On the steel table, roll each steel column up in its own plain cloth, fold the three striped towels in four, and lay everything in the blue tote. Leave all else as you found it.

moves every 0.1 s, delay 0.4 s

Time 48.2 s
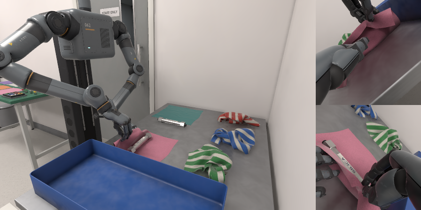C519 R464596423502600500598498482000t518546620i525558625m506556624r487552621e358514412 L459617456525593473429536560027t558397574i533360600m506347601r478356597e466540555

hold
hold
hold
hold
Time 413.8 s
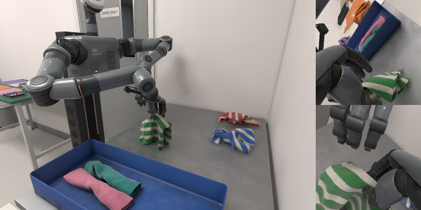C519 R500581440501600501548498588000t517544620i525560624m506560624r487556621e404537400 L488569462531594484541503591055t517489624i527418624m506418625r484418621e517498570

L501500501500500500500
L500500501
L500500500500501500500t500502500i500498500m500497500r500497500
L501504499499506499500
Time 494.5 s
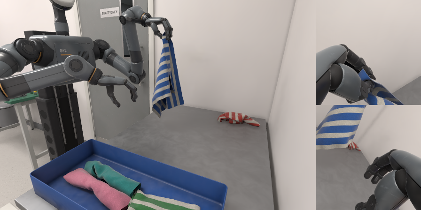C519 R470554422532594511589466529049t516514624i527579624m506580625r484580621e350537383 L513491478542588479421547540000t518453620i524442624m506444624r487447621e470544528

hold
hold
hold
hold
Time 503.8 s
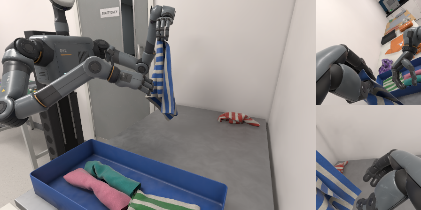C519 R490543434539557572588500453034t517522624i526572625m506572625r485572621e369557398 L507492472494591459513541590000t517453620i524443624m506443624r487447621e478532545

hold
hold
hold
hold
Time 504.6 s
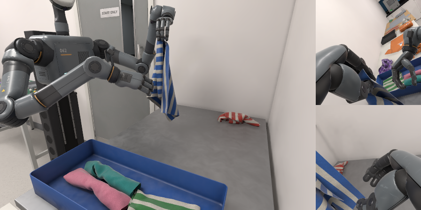C519 R490543434539557572588500453034t517522624i526572625m506572625r485572621e369557398 L507492472494591459513541590000t517453620i524443624m506443624r487447621e478532545

hold
hold
hold
hold
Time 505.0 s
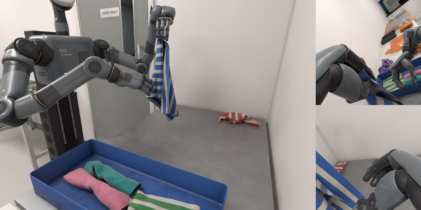C519 R490543434539557572588500453034t517522624i526572625m506572625r485572621e369557398 L507492472494591459513541590000t517453620i524443624m506443624r487447621e478532545

hold
hold
hold
hold
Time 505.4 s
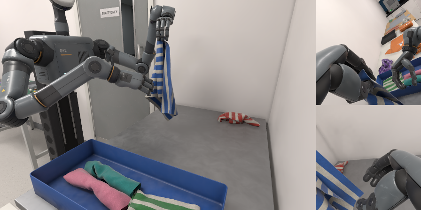C519 R490543434539557572588500453034t517522624i526572625m506572625r485572621e369557398 L507492472494591459513541590000t517453620i524443624m506443624r487447621e478532545

hold
hold
hold
hold
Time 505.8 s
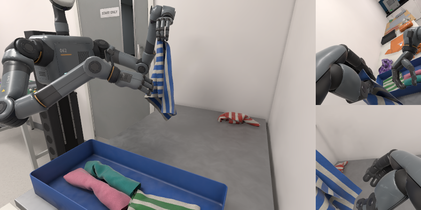C519 R490543434539557572588500453034t517522624i526572625m506572625r485572621e369557398 L507492472494591459513541590000t517453620i524443624m506443624r487447621e478532545

hold
hold
hold
hold
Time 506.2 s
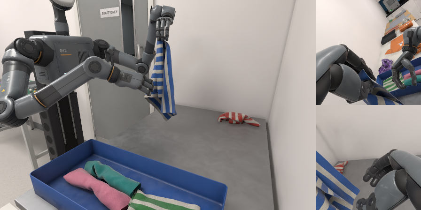C519 R490543434539557572588500453034t517522624i526572625m506572625r485572621e369557398 L507492472494591459513541590000t517453620i524443624m506443624r487447621e478532545

hold
hold
hold
hold
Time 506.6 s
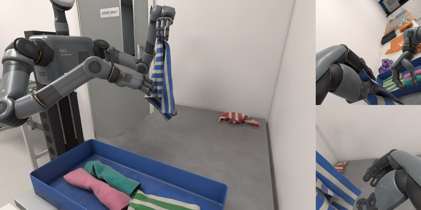C519 R490543434539557572588500453034t517522624i526572625m506572625r485572621e369557398 L507492472494591459513541590000t517453620i524443624m506443624r487447621e478532545

hold
hold
hold
hold
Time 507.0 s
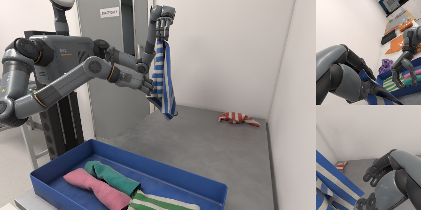C519 R490543434539557572588500453034t517522624i526572625m506572625r485572621e369557398 L507492472494591459513541590000t517453620i524443624m506443624r487447621e478532545

hold
hold
hold
hold
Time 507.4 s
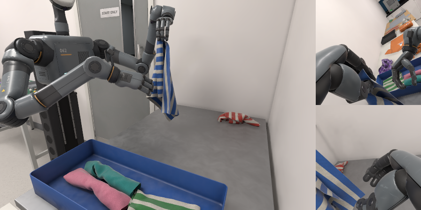C519 R490543434539557572588500453034t517522624i526572625m506572625r485572621e369557398 L507492472494591459513541590000t517453620i524443624m506443624r487447621e478532545

hold
hold
hold
hold
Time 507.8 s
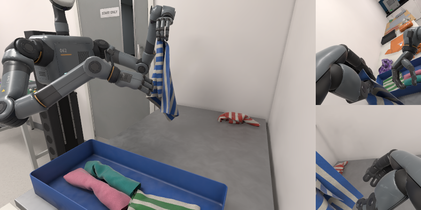C519 R490543434539557572588500453034t517522624i526572625m506572625r485572621e369557398 L507492472494591459513541590000t517453620i524443624m506443624r487447621e478532545

hold
hold
hold
hold
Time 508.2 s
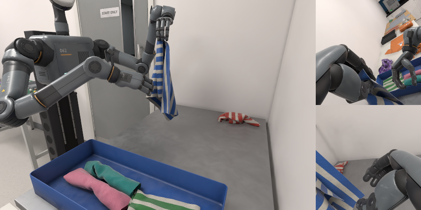C519 R490543434539557572588500453034t517522624i526572625m506572625r485572621e369557398 L507492472494591459513541590000t517453620i524443624m506443624r487447621e478532545

hold
hold
hold
hold
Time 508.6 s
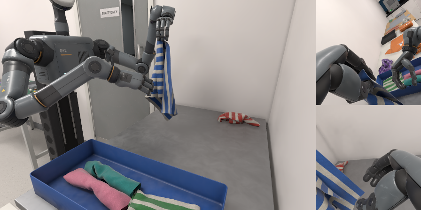C519 R490543434539557572588500453034t517522624i526572625m506572625r485572621e369557398 L507492472494591459513541590000t517453620i524443624m506443624r487447621e478532545

hold
hold
hold
hold
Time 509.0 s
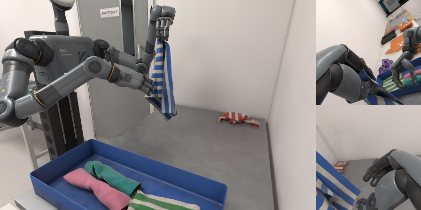C519 R490543434539557572588500453034t517522624i526572625m506572625r485572621e369557398 L507492472494591459513541590000t517453620i524443624m506443624r487447621e478532545

hold
hold
hold
hold
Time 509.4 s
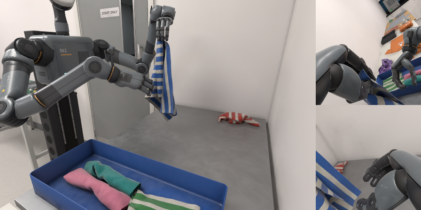C519 R490543434539557572588500453034t517522624i526572625m506572625r485572621e369557398 L507492472494591459513541590000t517453620i524443624m506443624r487447621e478532545

hold
hold
hold
hold
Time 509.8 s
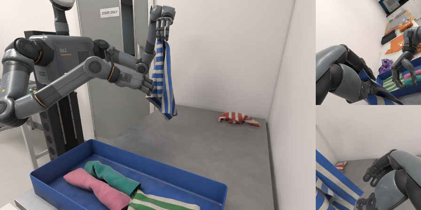C519 R490543434539557572588500453034t517522624i526572625m506572625r485572621e369557398 L507492472494591459513541590000t517453620i524443624m506443624r487447621e478532545

hold
hold
hold
hold
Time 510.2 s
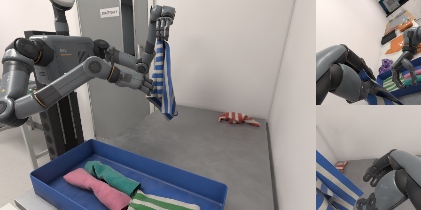C519 R490543434539557572588500453034t517522624i526572625m506572625r485572621e369557398 L507492472494591459513541590000t517453620i524443624m506443624r487447621e478532545

hold
hold
hold
hold
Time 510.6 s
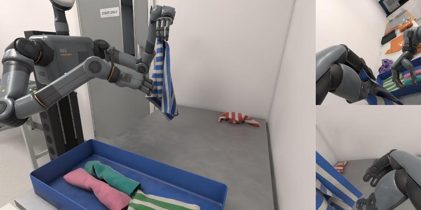C519 R490543434539557572588500453034t517522624i526572625m506572625r485572621e369557398 L507492472494591459513541590000t517453620i524443624m506443624r487447621e478532545

hold
hold
hold
hold
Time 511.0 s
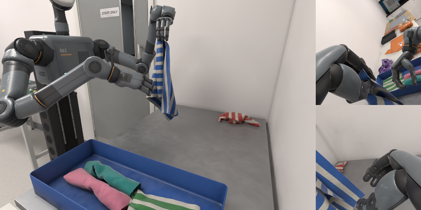C519 R490543434539557572588500453034t517522624i526572625m506572625r485572621e369557398 L507492472494591459513541590000t517453620i524443624m506443624r487447621e478532545

hold
hold
hold
hold
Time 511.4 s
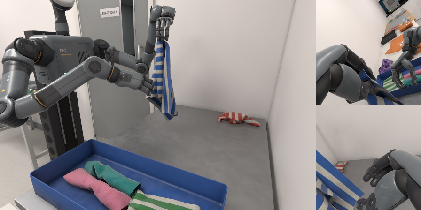C519 R490543434539557572588500453034t517522624i526572625m506572625r485572621e369557398 L507492472494591459513541590000t517453620i524443624m506443624r487447621e478532545

hold
hold
hold
hold
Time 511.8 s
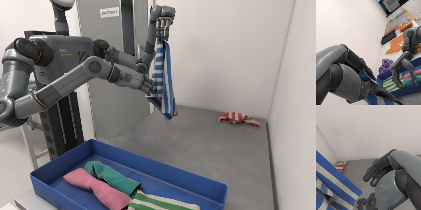C519 R490543434539557572588500453034t517522624i526572625m506572625r485572621e369557398 L507492472494591459513541590000t517453620i524443624m506443624r487447621e478532545

hold
hold
hold
hold
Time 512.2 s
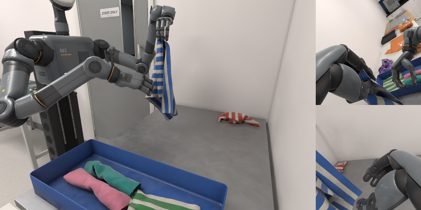C519 R490543434539557572588500453034t517522624i526572625m506572625r485572621e369557398 L507492472494591459513541590000t517453620i524443624m506443624r487447621e478532545

hold
hold
hold
hold
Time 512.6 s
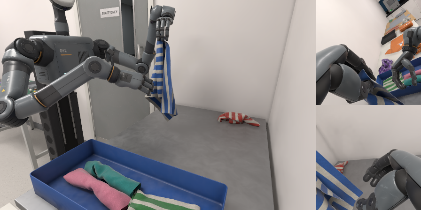C519 R490543434539557572588500453034t517522624i526572625m506572625r485572621e369557398 L507492472494591459513541590000t517453620i524443624m506443624r487447621e478532545

hold
hold
hold
hold
hold
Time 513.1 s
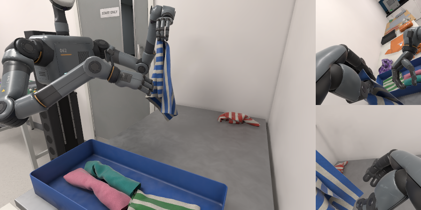C519 R490543434539557572588500453034t517522624i526572625m506572625r485572621e369557398 L507492472494591459513541590000t517453620i524443624m506443624r487447621e478532545

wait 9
R504508508502503499500t500501500i500499500m500499500r500499500
R508516515505506497500t500502500i500498500m500498500r500498500
R509519518506507496500t500505499i500497499
R509518518505507496500t500502500i500498500m500498500r500498500
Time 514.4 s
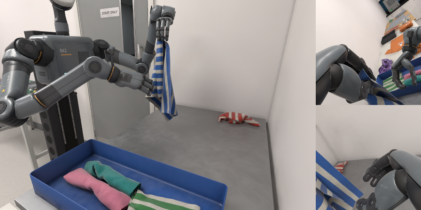C519 R490543434539557572588500453034t517522624i526572625m506572625r485572621e369557398 L507492472494591459513541590000t517453620i524443624m506443624r487447621e478532545

R509516517505507496500t500503500i500498500
R508514516506507496500t501508498i500496499m500498499r500498500
R507512515506507496500t500501500i500499500m500499500
R507510514505507497500t500506499i500497500m500497500
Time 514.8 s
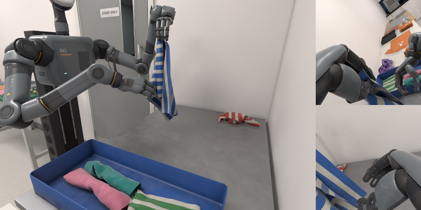C519 R493549440547551572584499446029t517524623i526569624m506570625r485570621e369565408 L507492472494591459513541590000t517453620i524443624m506443624r487447621e478532545

R508508514503504498500t499496501i500501501m500499501
R509506513
R509506511t500496501m500501500
R509504510
